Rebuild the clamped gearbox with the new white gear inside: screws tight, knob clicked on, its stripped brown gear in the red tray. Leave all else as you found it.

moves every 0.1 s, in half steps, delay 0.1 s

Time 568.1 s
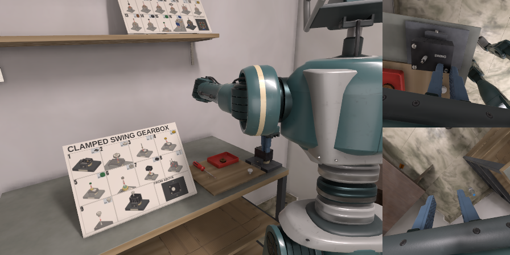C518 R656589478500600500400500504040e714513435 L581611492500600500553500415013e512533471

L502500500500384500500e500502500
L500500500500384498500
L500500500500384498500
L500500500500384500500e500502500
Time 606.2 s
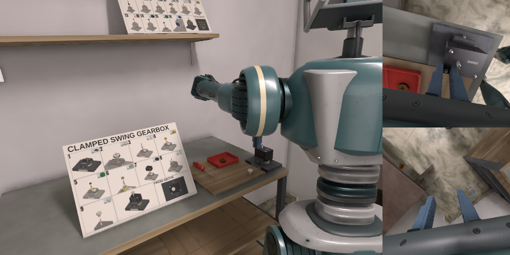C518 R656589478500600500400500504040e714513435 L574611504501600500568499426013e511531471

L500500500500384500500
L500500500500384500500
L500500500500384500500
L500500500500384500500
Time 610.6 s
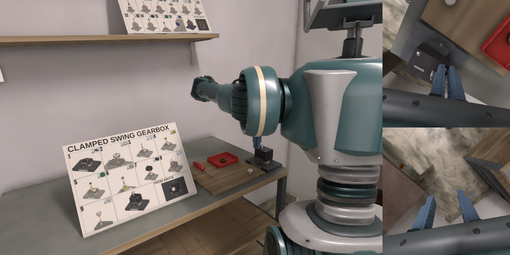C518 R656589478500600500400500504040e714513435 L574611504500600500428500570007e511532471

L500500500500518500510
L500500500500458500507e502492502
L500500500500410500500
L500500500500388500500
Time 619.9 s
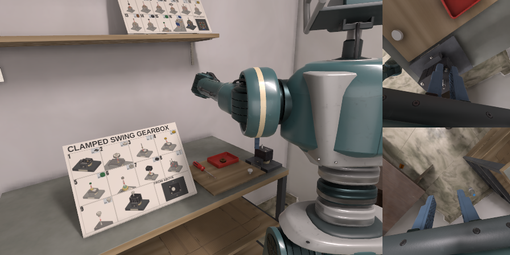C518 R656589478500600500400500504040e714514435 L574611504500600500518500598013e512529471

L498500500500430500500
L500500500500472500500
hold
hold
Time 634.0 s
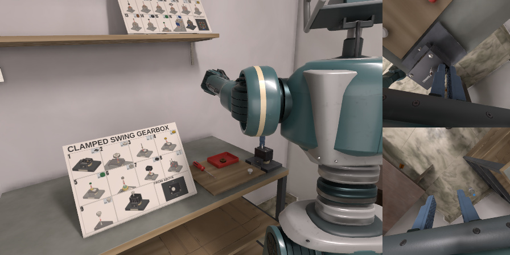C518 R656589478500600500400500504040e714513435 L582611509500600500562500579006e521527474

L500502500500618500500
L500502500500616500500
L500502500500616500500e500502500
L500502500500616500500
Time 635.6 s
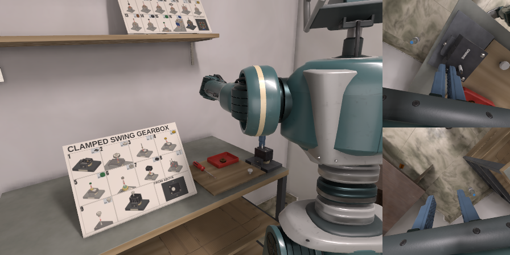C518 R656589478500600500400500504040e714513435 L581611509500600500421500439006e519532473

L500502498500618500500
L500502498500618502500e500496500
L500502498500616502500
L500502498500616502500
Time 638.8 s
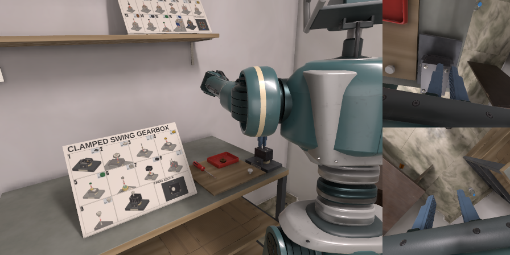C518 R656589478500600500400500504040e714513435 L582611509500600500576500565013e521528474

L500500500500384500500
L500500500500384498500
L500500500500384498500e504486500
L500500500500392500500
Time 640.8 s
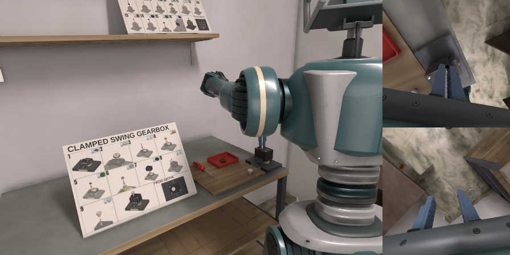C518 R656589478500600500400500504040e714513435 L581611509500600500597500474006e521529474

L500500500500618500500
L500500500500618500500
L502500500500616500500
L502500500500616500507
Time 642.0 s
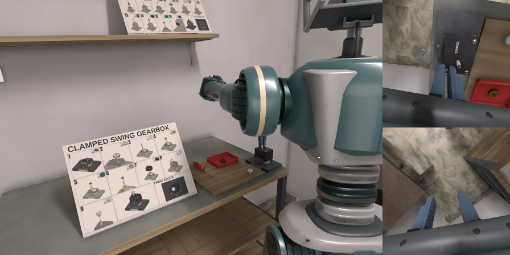C518 R656589478500600500400500504040e714513435 L582611509500600500403500477006e519532473

L500500498500618500500
L500500498500616502500
L500500498500616502500
L500500498500610502500
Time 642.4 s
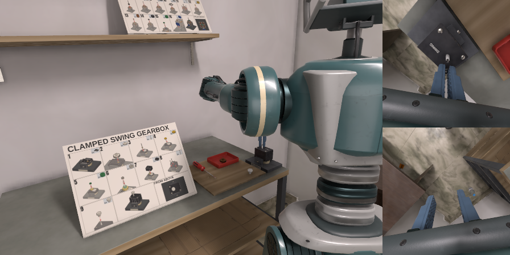C518 R656589478500600500400500504040e714513435 L582611509500600500413500550006e519533473

L500500498500570500500
L500500498500520500510
L500500500500456500507
L500500500500410500500e504490502
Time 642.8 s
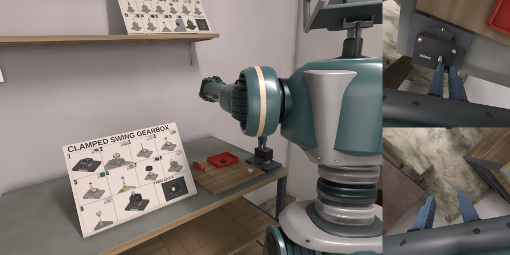C518 R656589478500600500400500504040e714513435 L582611509500600500437500578014e519533473

L500500500500386498500
L500500500500384498500
L500500502500384498500
L500500502500382500500
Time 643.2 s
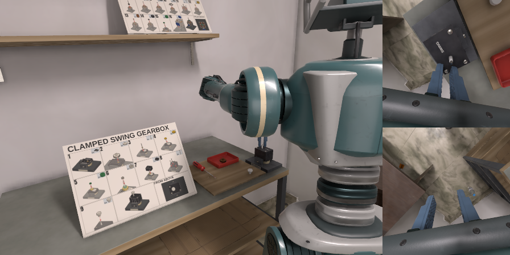C518 R656589478500600500400500504040e714513435 L582611509500600500400500498013e519532473

L500500500498382500500
L500500500500382498500
L500500500500384498500e502494502
L500500500500384500500
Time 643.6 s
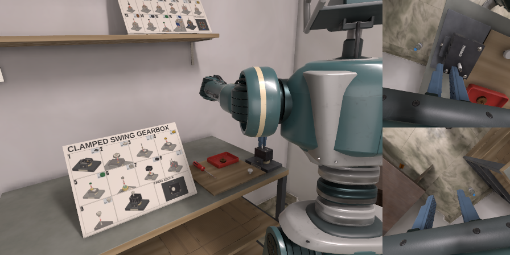C518 R656589478500600500400500504040e714513435 L582611509500600500436500424013e519532473

L500500500500382500500
L500500500500384500500
L500500500500384498500
L500500500500382498500e502492500
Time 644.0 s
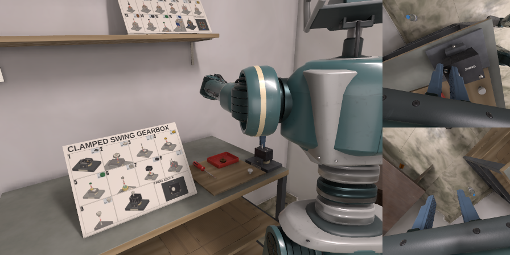C518 R656589478500600500400500504040e714513435 L582611509500600500504500400013e520531473

L498500500500382500500
L500500500500384500500
L500500500500384500500
L500500500500382500500
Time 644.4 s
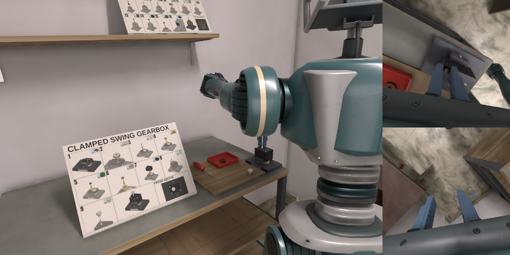C518 R656589478500600500400500504040e714513435 L582611509500600500577500437013e520530474

L500500500500382500500e504488500
L500500500500384498500
L500500500500384498500
L500500500500384500500
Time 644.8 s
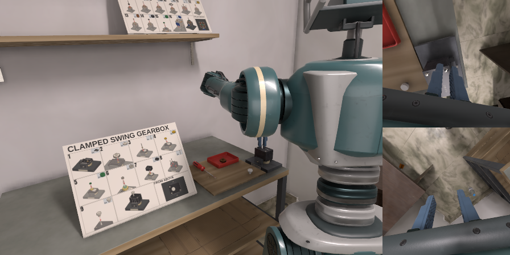C518 R656589478500600500400500504040e714513435 L582611509501600500599499517014e521528474

L500500500500384500500
L502500500500384500500
L500500500500382500500
L500500500500384500500e508490501
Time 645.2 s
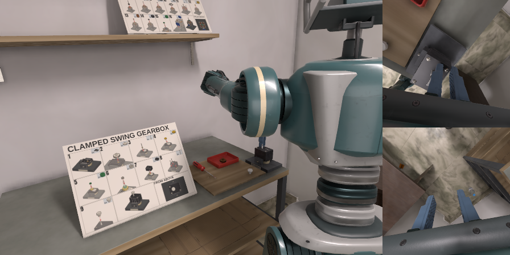C518 R656589478500600500400500504040e714513435 L582611509500600500543500590013e521527474

L500500500500384498500
L500500500500392498500
L500500500500430500500
L500500500
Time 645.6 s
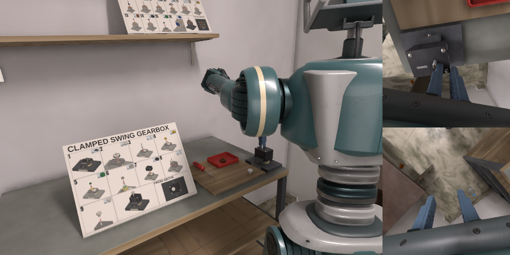C518 R656589478500600500400500504040e714513435 L581611509500600500477500597013e522526474

L500500500500496500500
hold
hold
L500500500500548500494
L500500500500594500500
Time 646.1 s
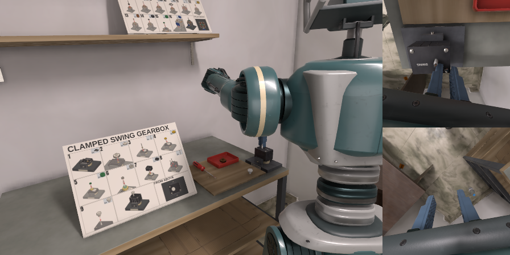C518 R656589478500600500400500504040e714513435 L582611509500600500472500596013e522525474

L500500500500616500500
L500500500500618502497
L500500500500618502500e500502500
L500500500500616502500
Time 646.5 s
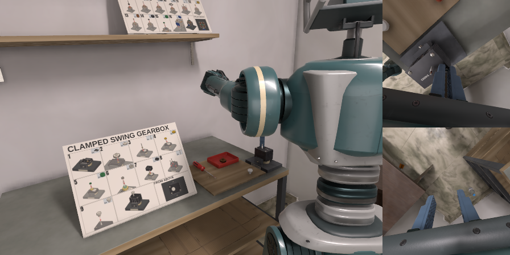C518 R656589478500600500400500504040e714513435 L582611509500600500554500584006e521528474

L500500500500618500500
L500500500500616500500
L500500500500616500500
L500500500500618500507
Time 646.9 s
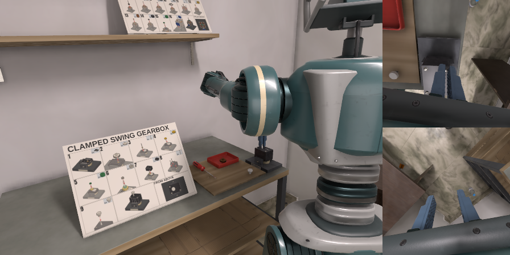C518 R656589478500600500400500504040e714513435 L582611509500600500597500526006e521529474

L500500500500618500500
L500500500500616502500
L500500500502614500500e500498500
L500500500500616500500
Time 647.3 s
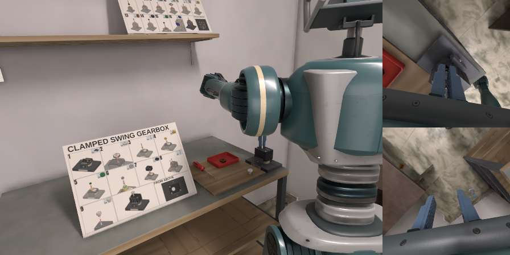C518 R656589478500600500400500504040e714513435 L582611509500600500583500444006e520530474

L500500500500618500500
L500500500500618502500
L500500500500616500500
L500500500500616500500
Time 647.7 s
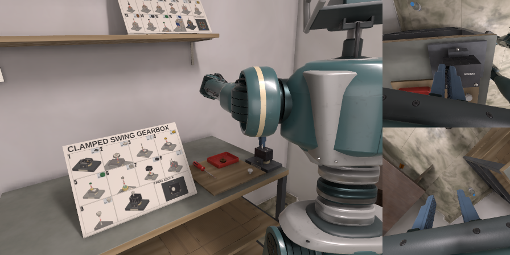C518 R656589478500600500400500504040e714513435 L582611509500600500503500400006e520531473

L500500500500616500500
L500500500500618502500
L500500500500616502500e502496502
L500500500500616500500
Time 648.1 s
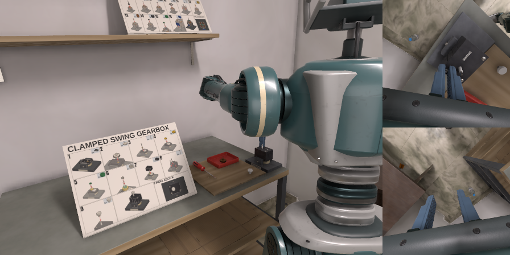C518 R656589478500600500400500504040e714513435 L582611509500600500427500432006e520532473

L500500500500618500500
L500500500500616500500
L500500500500618502500
L500500500500616502500
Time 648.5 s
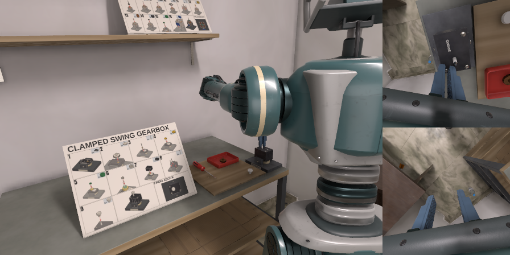C518 R656589478500600500400500504040e714513435 L582611509501600500400501499006e519532473

L500500500500616500500
L500500500500608500500
L500500500500570500500
L500500500500520500510
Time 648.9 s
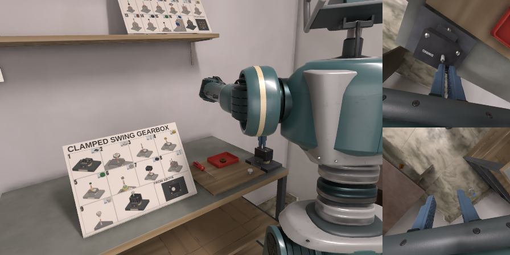C518 R656589478500600500400500504040e714513435 L582611509501600500432501573006e519534473

L500500500500458500507e504492502
L500500500500410500500
L500500500500388500500
L500500498500384500500
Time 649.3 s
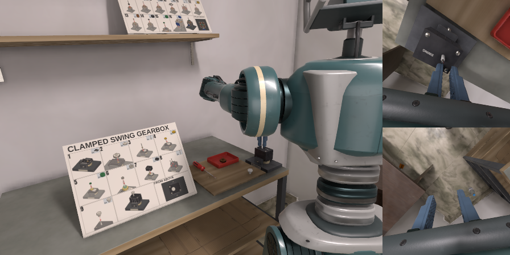C518 R656589478500600500400500504040e714513435 L582611509500600500418500557013e519533473

L500500500500382500500
L500500500500382498500
L500500500500384498500e502494502
L500500500500382500500
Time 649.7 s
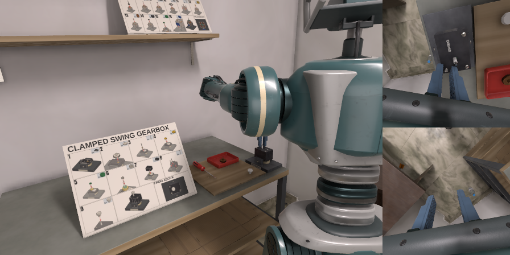C518 R656589478500600500400500504040e714513435 L582611509500600500403500477013e519533473

L502500500500384500500
L500500500500382498500
L498500500500382498500
L498500500500382500500
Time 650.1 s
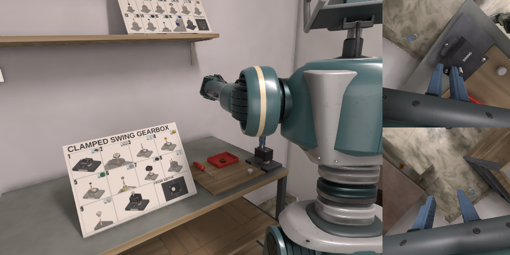C518 R656589478500600500400500504040e714513435 L582611509500600500462500407013e519532473

L500500500500382500500e504490500
L502500500500382500500
L502500500500386500500
L500500500500384498500
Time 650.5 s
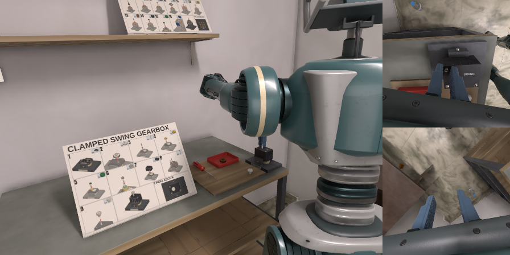C518 R656589478500600500400500504040e714513435 L582611509500600500535500406013e520530473

L498500500500384498500
L498500500500382500500e502490500
L500500500500384500500
L502500500500382500500
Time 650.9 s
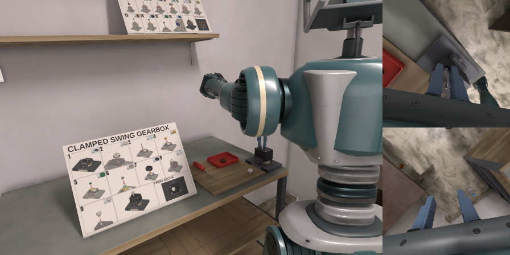C518 R656589478500600500400500504040e714513435 L581611509500600500593500464013e520530473

L500500500500384500500
L500500500500382500500
L500500500500382498500e506490502
L500500500500384498500
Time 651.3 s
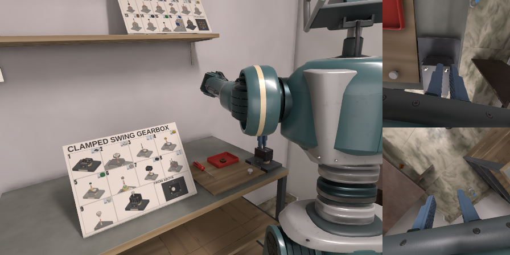C518 R656589478500600500400500504040e714513435 L582611509500600500583500556014e521528474

L502500500500386500500
L500500500500384500500
L500500500500382498500
L500500500500392498500
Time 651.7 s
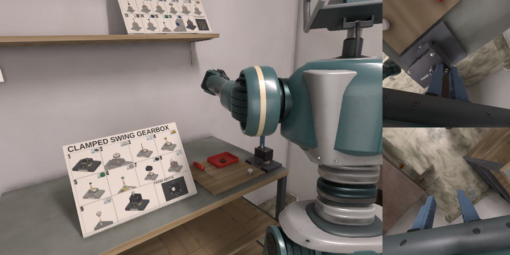C518 R656589478500600500400500504040e714513435 L582611509500600500514500599013e522526474

L500500500500430500500
L500500500500472500500
hold
hold
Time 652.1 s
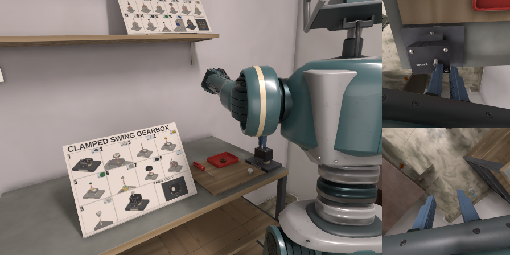C518 R656589478500600500400500504040e714513435 L582611509500600500472500596013e522526474

hold
L500500500500546500494
L500500500500594502500
L500500500500616502500e500502500
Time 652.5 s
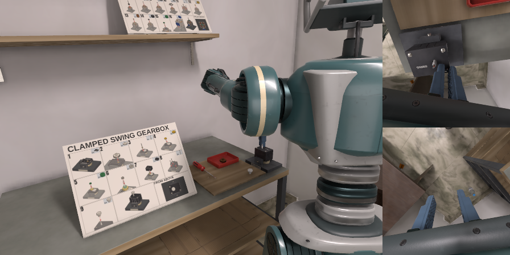C518 R656589478500600500400500504040e714513435 L582611509501600500493500600007e522526474

L500500500500618500497
L500500500500616500500
L500500500500616502500
L500500500500616502500
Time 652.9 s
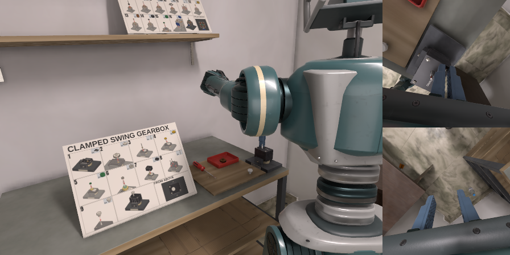C518 R656589478500600500400500504040e714513435 L582611509500600500578500563006e521528474

L500500500500616502500
L500500500500618500500
L500500500500616500500
L500500500500616500500
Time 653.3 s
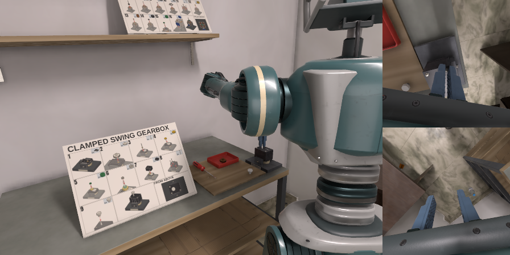C518 R656589478500600500400500504040e714513435 L582611509500600500600500494006e521529474

L500500500500618500500e500500500
L500500500500616500500
L500500500500616500500
L500500500500616500500
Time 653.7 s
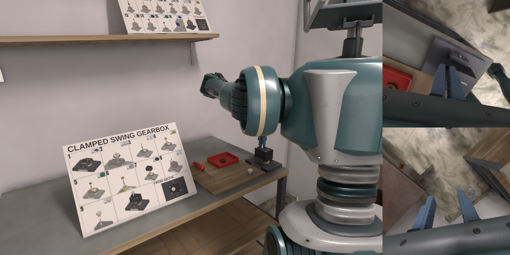C518 R656589478500600500400500504040e714513435 L582611509500600500553499415006e520530473

L500500500500616500500
L500500500502616502500
L500500500502618502500
L500500500500618500500
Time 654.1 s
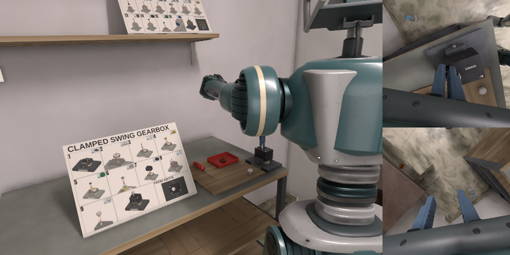C518 R656589478500600500400500504040e714513435 L582611509500600500482500402006e520531473

L500500500498618500500e498498500
L500500500500618500500
L500500500500616502500
L500500500500614502500
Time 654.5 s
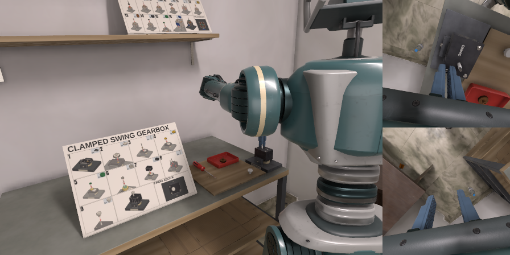C518 R656589478500600500400500504040e714513435 L582611509500600500409500459006e519532473

L500500500500616500500
L500500500500618500500
L500500500500618502500
L500500500500616502500
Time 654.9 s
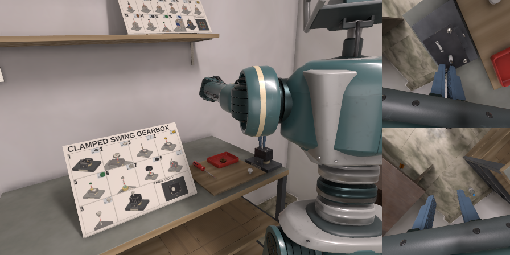C518 R656589478500600500400500504040e714513435 L582611509500600500405501531006e519533473

L500500500500608500500e500494500
L500500500500568500500
L500500500500520500507
L500500500500458500500
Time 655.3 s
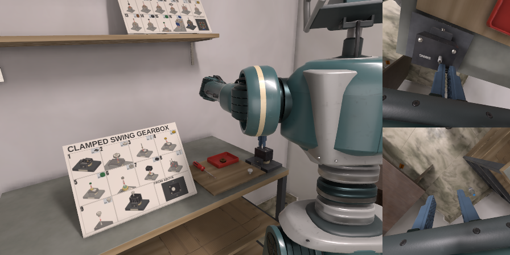C518 R656589478500600500400500504040e714513435 L582611509500600500440500580006e519533473

L500500500500410500500
L500500500500388500500
L500500500500382500500
L500500500500382500500
